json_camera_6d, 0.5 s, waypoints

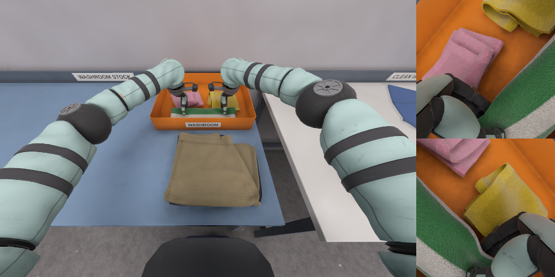R 73 -124 637, 0 86 51, -1 -51 86, 16, tips 12 24 104, 18 52 106, 3 53 105. L -109 -123 636, 1 86 52, 0 52 -86, 15, tips 13 -24 105, 17 -52 105, 4 -52 105. Base. Head 0 40. Camera 1280, 0 -60 -80
{"right": {"position": [0.073, -0.124, 0.637], "rotation": [-1.000, 0.005, -0.008, -0.009, -0.510, 0.860], "gripper": 0.016, "thumb": [0.012, 0.024, 0.104], "index": [0.018, 0.052, 0.106], "middle": [0.003, 0.053, 0.105]}, "left": {"position": [-0.109, -0.123, 0.636], "rotation": [1.000, -0.007, -0.001, 0.003, 0.517, -0.856], "gripper": 0.015, "thumb": [0.013, -0.024, 0.105], "index": [0.017, -0.052, 0.105], "middle": [0.004, -0.052, 0.105]}, "base": [0.000, 0.000, 0.000], "head": [-0.001, 0.701]}

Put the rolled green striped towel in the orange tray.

{"right": {"position": [0.075, -0.123, 0.639], "rotation": [-1.000, 0.005, -0.008, -0.009, -0.512, 0.859], "gripper": 0.014, "thumb": [0.013, 0.026, 0.105], "index": [0.017, 0.052, 0.105], "middle": [0.004, 0.053, 0.105]}, "left": {"position": [-0.108, -0.123, 0.636], "rotation": [1.000, -0.007, -0.001, 0.003, 0.518, -0.855], "gripper": 0.014, "thumb": [0.013, -0.025, 0.104], "index": [0.017, -0.052, 0.105], "middle": [0.004, -0.052, 0.105]}, "base": [0.000, 0.000, 0.000], "head": [-0.002, 0.701]}
